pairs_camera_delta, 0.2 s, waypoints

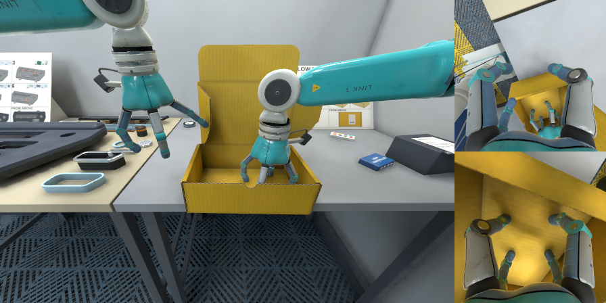R 93 78 384, 0 88 48, -45 43 -79, 80, tips 0 -47 123, 46 0 123, 0 46 123, -48 0 123. L -135 -21 322, 1 82 57, -47 -50 73, 77, tips 0 45 124, 44 0 123, 0 -45 123, -98 0 107. Base. Head 0 29. Camera 1088, 0 -88 -48

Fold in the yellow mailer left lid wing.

R: position x=+6 y=+0 z=+2 rotation rx=+0.0 ry=+0.3 rz=+0.8 grip=+4 thumb thumb_x=+0 thumb_y=+0 thumb_z=+0 index index_x=+18 index_y=+0 index_z=+0 middle middle_x=+0 middle_y=+4 middle_z=+0 ring ring_x=-4 ring_y=+0 ring_z=+1 | L: position x=-41 y=+8 z=-14 rotation rx=-0.3 ry=+0.0 rz=+0.0 grip=-1 thumb thumb_x=+0 thumb_y=+0 thumb_z=+0 index index_x=+0 index_y=+0 index_z=+0 middle middle_x=+0 middle_y=+0 middle_z=+0 ring ring_x=-2 ring_y=+0 ring_z=-2 | base forward=+0 left=+0 turn_left=+0.0 | head pan=-0.1 tilt=+0.0
